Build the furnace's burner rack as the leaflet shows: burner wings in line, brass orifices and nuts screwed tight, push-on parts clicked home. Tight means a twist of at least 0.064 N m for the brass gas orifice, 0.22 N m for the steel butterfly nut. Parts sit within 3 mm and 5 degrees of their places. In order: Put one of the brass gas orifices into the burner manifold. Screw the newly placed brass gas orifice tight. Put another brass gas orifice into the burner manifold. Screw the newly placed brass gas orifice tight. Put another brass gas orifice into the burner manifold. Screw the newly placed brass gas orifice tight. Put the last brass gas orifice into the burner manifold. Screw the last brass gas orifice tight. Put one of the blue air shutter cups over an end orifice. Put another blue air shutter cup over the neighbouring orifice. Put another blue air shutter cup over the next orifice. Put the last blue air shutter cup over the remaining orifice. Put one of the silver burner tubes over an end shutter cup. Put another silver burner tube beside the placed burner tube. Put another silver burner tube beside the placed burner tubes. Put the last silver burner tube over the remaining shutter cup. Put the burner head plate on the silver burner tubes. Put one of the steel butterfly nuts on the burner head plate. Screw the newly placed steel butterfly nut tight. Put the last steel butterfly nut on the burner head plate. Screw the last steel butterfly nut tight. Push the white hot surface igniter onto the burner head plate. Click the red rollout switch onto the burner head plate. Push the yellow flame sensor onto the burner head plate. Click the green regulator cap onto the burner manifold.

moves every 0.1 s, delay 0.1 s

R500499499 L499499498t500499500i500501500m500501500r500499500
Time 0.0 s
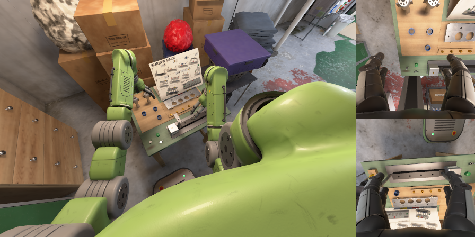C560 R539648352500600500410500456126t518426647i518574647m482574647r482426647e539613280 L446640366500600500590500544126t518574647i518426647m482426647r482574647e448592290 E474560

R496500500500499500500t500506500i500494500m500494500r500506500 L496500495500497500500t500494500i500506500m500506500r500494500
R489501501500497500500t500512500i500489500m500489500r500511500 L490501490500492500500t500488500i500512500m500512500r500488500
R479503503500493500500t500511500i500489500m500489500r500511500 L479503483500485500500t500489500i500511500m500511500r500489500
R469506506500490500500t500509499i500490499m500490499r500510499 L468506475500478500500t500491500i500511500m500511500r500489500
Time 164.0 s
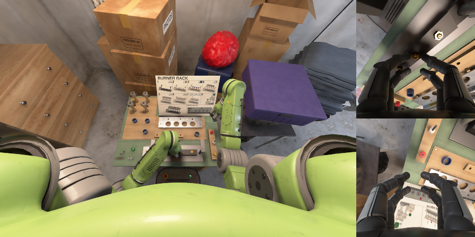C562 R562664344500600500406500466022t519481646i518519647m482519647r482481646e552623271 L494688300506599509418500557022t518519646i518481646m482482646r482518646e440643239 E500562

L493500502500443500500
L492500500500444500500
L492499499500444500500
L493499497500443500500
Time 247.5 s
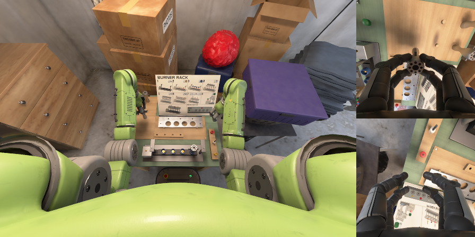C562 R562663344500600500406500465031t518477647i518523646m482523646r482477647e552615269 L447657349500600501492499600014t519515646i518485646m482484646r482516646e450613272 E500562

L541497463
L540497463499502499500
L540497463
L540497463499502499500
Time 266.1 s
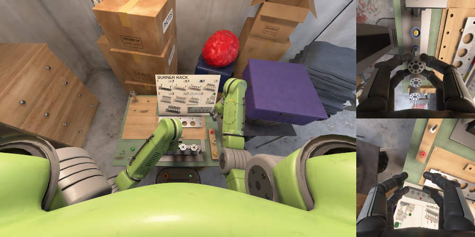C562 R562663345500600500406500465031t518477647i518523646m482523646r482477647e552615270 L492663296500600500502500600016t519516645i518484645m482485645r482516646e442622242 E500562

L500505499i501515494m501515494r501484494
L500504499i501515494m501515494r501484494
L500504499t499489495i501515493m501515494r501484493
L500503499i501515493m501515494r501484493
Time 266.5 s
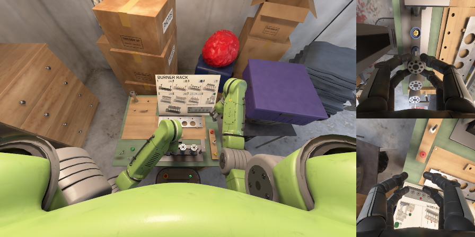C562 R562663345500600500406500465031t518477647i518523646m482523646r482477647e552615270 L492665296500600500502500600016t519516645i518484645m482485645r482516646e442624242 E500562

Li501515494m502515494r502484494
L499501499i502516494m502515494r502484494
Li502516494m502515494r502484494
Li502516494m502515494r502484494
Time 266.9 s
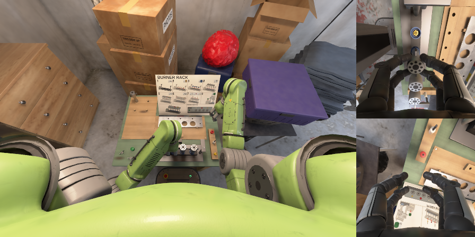C562 R562663345500600500406500465031t518477647i518523646m482523646r482477647e552615270 L492666297500600500502500600016t519515645i518484645m482485645r482516646e442624242 E500562

Li502516494m502515494r502484494
Li502516494m502515494r502484494
Li502516494m502515494r502484494
Lt499495498i501508497m501508497r501492497
Lt500501500i500501500m500501500r500499500
Li500499500m500499500r500501500
Lt500501500i500498500m500499500r500501500
L500501499t500502500i500498500m500498500r500502500
Lt500503500i500498500m500497500r500502500
Lt500510500i500490500m500489500r500510500
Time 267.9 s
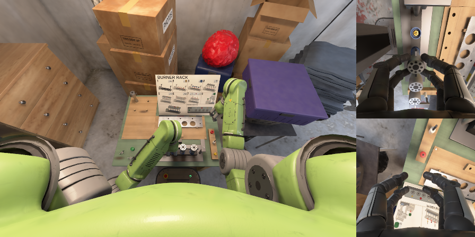C562 R562663345500600500406500465031t518477647i518523646m482523646r482477647e552615270 L492666296500600500502500600022t519519645i518481645m482482646r482519646e442624242 E500562

Lt500510501i500490501r500511501
Lm500492501r500508501
hold
Lr500501500
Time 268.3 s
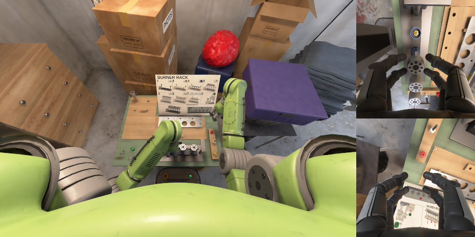C562 R562663345500600500406500465031t518477647i518523646m482523646r482477647e552615270 L492666296500600500502500600041t519529646i518472646m482472647r482529647e442624242 E500562

L500499499
L500494499t499500500
L500487499
L495479505
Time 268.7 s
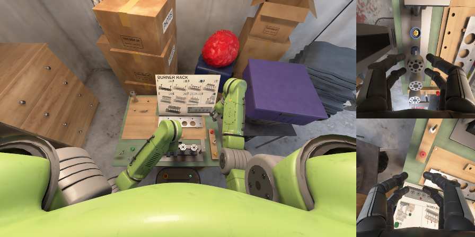C562 R562663345500600500406500465031t518477647i518523646m482523646r482477647e552615270 L492663296500600501502499600042t518529646i518472646m482471647r482529647e442623242 E500562

L487473516500498500500
L479476527500497500500
L472488536500496501500
L468498542501496501500
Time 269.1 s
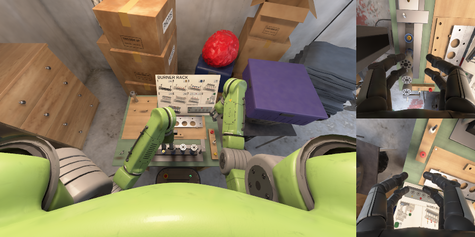C562 R562663345500600500406500465031t518477647i518523646m482523646r482477647e552615270 L484655308500600500498500600042t518529646i518471646m482471647r482529647e447616245 E500562

L468503544501496500500
L468505544501496500500
L467506543501496501500
L467506542501496501500
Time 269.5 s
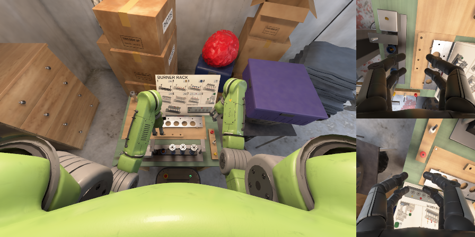C562 R562663344500600500406500465031t518477647i518523646m482523646r482477647e552615269 L470657327500600499492501600042t518529646i518471646m482471647r482529647e452616256 E500562

L467505542501495501500
L468505543501495501500
L468505544502496500500
L468505543502496500500
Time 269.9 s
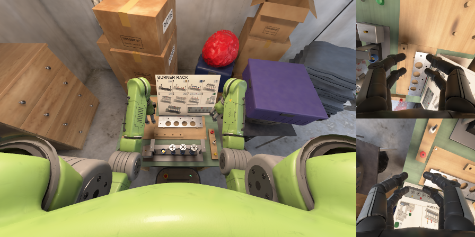C562 R562663344500600500406500465031t518477647i518523646m482523646r482477647e552615269 L456659346500600499485501599042t518529646i518471646m482471647r482529647e452616272 E500562

L468505543502495501500
L468505543501495501500
L468505543501496500500
L468505543502496500500
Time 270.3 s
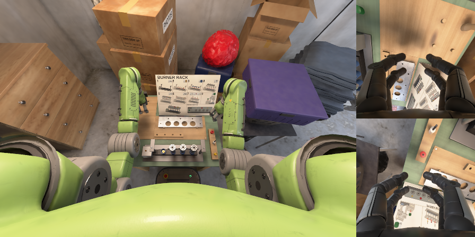C562 R562663344500600500406500465031t518477647i518523646m482523646r482477647e552615269 L442662365501600499478502598042t518529646i518471646m482471647r482529647e447614290 E500562

L468505543502496501500
L469505543502496501500
L469505543502495500500
L470504542502495500500
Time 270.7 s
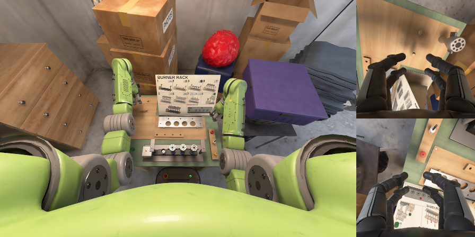C562 R562663344500600500406500465031t518477647i518523646m482523646r482477647e552615269 L428665384501600498472502596042t518529646i518471646m482471647r482529647e441607308 E500562

L471504540502496501500
L476503534502497501500
L483501525502498501500
L489500516502498501500
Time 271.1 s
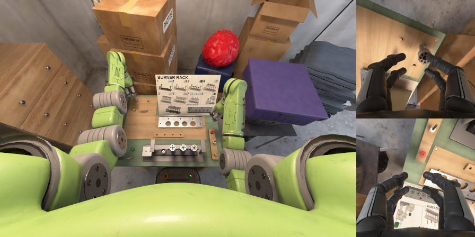C562 R562663344500600500406500465031t518477647i518523646m482523646r482477647e552615268 L417667398500600498468502595042t518529646i518471646m482471647r482529647e434594324 E500562

L495500509e495480511
L499499504502499500500e498487505
Le499495502
hold
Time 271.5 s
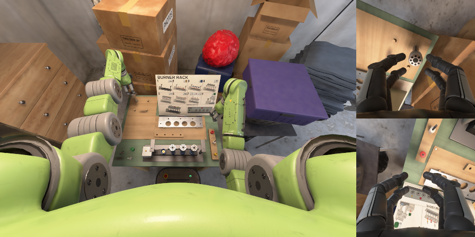C562 R562663344500600500406500465031t518477647i518523646m482523646r482477647e552615268 L415667401500600500466500594042t518529646i518471646m482471647r482529647e432588327 E500562

hold
hold
L500499498
hold
hold
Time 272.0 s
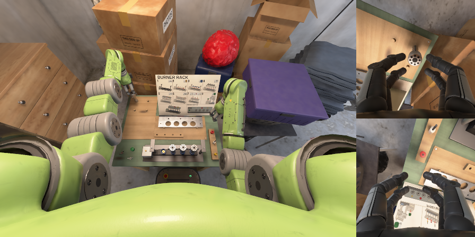C562 R562662344500600500406500465031t518477647i518523646m482523646r482477647e552615268 L415667401500600500466500594042t518529646i518471646m482471647r482529647e432588327 E500562

hold
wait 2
L502498497
L502497496
hold
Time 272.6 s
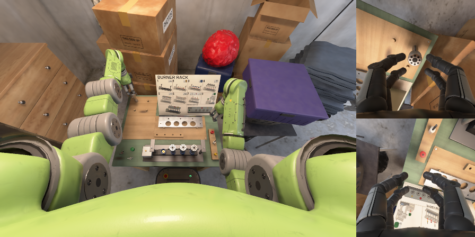C562 R562662344500600500406500465031t518477647i518523646m482523646r482477647e552615268 L415667401500600500466500594042t518529646i518471646m482471647r482529647e433588327 E500562

hold
hold
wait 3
L501506498500501500500
L500513498
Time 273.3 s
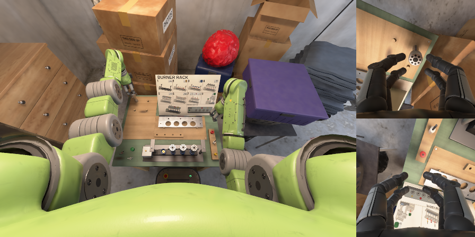C562 R562662344500600500406500465031t518477647i518523646m482523646r482477647e552615268 L415667401500600500466500594042t518529646i518471646m482471647r482529647e433588327 E500562

L500515497
L501512496
L501507496
L501501497e501510496
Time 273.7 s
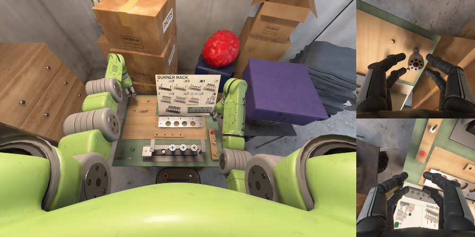C562 R562662344500600500406500465031t518477647i518523646m482523646r482477647e552615268 L415673400500600500467500594042t518529646i518471646m482471647r482529647e432588328 E500562

Le501510496
hold
hold
hold
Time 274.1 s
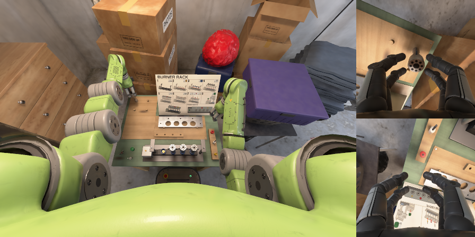C562 R562662344500600500406500465031t518477647i518523646m482523646r482477647e552615268 L415673401500600500467500594042t518529646i518471646m482471647r482529647e433591327 E500562

R501501499 L501500497
R501503499e500503502 L501502497e501505499
R500503499e500503502 L501502498
Re500503502 L501501498e500502499
hold
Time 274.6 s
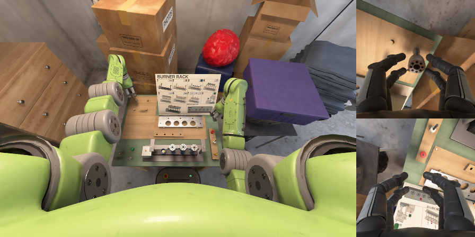C562 R562662344500600500406500465031t518477647i518523646m482523646r482477647e552614268 L415673401500600500467500594042t518529646i518471646m482471647r482529647e433591327 E500562

hold
hold
Lm500501500r500499500
L500498498t500494500i500506500m500507500r500494500
Lt500489500i500511500m500512500r500488500
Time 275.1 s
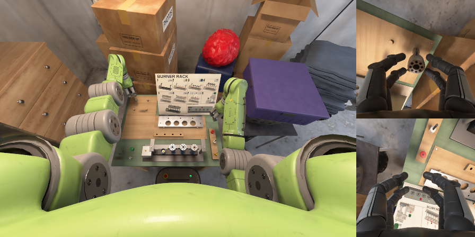C562 R562662344500600500406500465031t518477647i518523646m482523646r482477647e552615269 L415673401500600500467500594042t518529646i518472646m482472647r482529647e432590328 E500562

Lt500488500i500512500m500512500r500488500
Lm500504500
Lt500496499i500506498m500507498r500493498
Lt500492496i500512495m500514494r500488494
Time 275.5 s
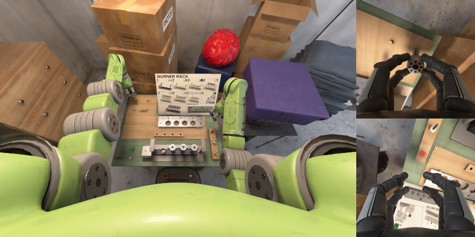C562 R562662344500600500406500465031t518477647i518523646m482523646r482477647e552615268 L415673401500600500467500594020t518517647i518482647m482481647r482518647e432590328 E500562

Lt500488495i500519492m500522491r500481492
L500496497t500488495m500519492
L500489497t500491496i500514494m500515494r500486494
L502480496t500493497i500510496m500511496r500489496
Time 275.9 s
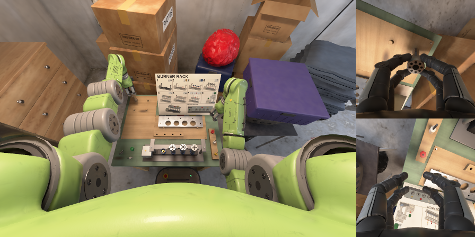C562 R562662344500600500406500465031t518477647i518523646m482523646r482477647e552615268 L415672401500600500467500594016t519516646i518484645m482485646r482516646e433591327 E500562

L510470490501501500500
L519465483500502500500t500491497i500512496m500513495r500486495
L530472474499503500500t500490496i500514494m500515494r500484494
L539482468499504500500t499489496i500516494m500517493r500483493
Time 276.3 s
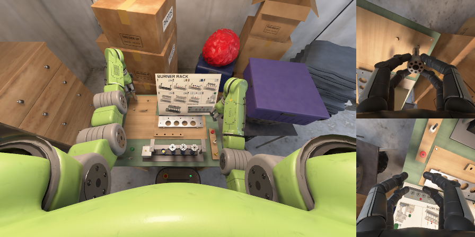C562 R562662344500600500406500465031t518477647i518523646m482523646r482477647e552615268 L421659396500600501469499595016t519516646i518484646m482485646r482516646e438601318 E500562

R501500499 L543491464499504500500
L543495464499504500500
L543497464498504500500
L542498463498505500500
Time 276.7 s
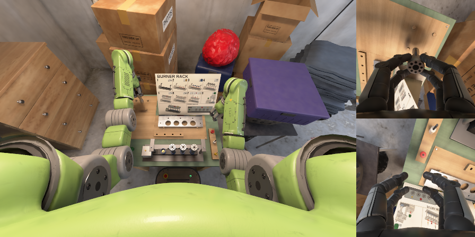C562 R562662344500600500406500465031t518477647i518523646m482523646r482477647e552615269 L438656381499600502474498597016t519516646i518484645m482485646r482516646e447611303 E500562

L539498461498505499500
L537498459498504499500
L534497457499504500500
L531497455499505500500
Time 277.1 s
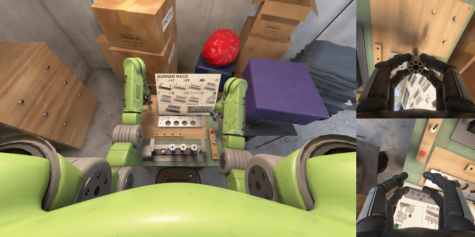C562 R562662344500600500406500465031t518477647i518523646m482523646r482477647e552615269 L455654364500600502481498598016t519516646i518484645m482485646r482516646e453615287 E500562

L528497452498505500500
L525498450498505500500
L521498449498505499500
L517498448498504499500
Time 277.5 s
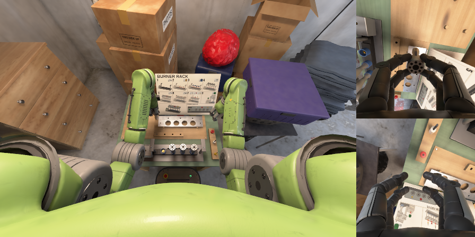C562 R562662344500600500406500465031t518477647i518523646m482523646r482477647e552615269 L467653344499600502488498599016t519516646i518484645m482485646r482516646e454617269 E500562

Re500501501 L513498447499504500500e493492454
L511498446499504500500
L511498445498505500500
L510500446498505500500
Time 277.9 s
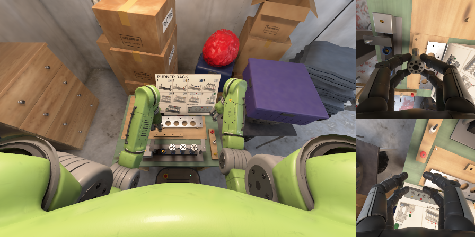C562 R562663344500600500406500465031t518477647i518523646m482523646r482477647e552616270 L473653321500600502494498600016t519516646i518484645m482485646r482516646e450616248 E500562

L509501448499504500500
L508504452499503500500
L506508464498503500500
L504512477
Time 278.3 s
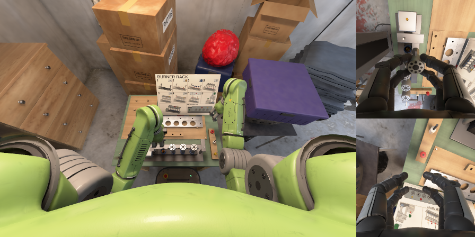C562 R562663345500600500406500465031t518477647i518523646m482523646r482477647e552616270 L476653300500600502499498600016t519516646i518484645m482485646r482516646e441617235 E500562

L502511488
L500507496
L500504499
hold
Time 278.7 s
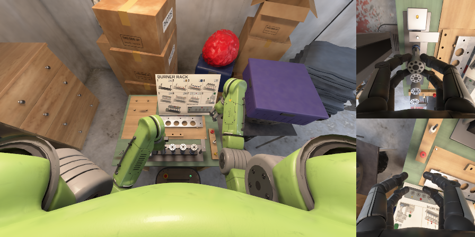C562 R562663345500600500406500465031t518477647i518523646m482523646r482477647e552616270 L477657296500600500501500600016t519516646i518484645m482485646r482516646e440619233 E500562

hold
hold
hold
hold
L500499499t499489495i501516493m501517493r501483493
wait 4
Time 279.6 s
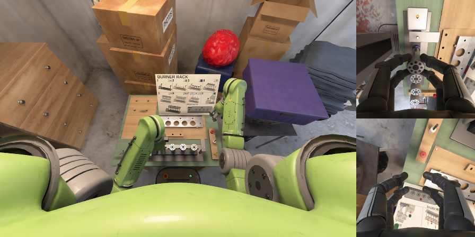C562 R562663345500600500406500465031t518477647i518523646m482523646r482477647e552616270 L477657296500600500501500600015t518516645i518485645m482485646r482516646e440619233 E500562

L499500499
L499501500
Li501516494m501517493r501483493
Li501516494m501517493r501483493
Li501516494m501517493r501483493
Li501516493m501517493r501483493
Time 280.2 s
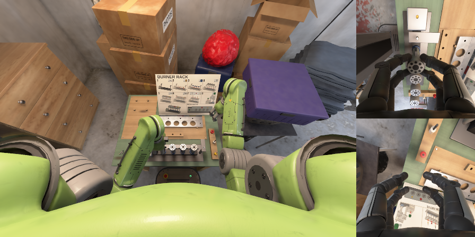C562 R562663345500600500406500465031t518477647i518523646m482523646r482477647e552616270 L477658296500600500501500600016t518516645i518484646m482485646r482516646e440619233 E500562

Li501516493m501517493r501483493
Li501516493m501517493r501483493
Li501516494m501517493r501483493
Li501516494m501517493r501483493
Li501516494m501517493r501483493
Li501516493m501517493r501483493
Li501516493m501517493r501483493
L500499499500501500500i502516493m502517493r502483493
L500500500500501499500i502516493m502517493r502483493
L500502500500501499500i502516493m502517493r502483493
L500504500i502516493m502517493r502483493
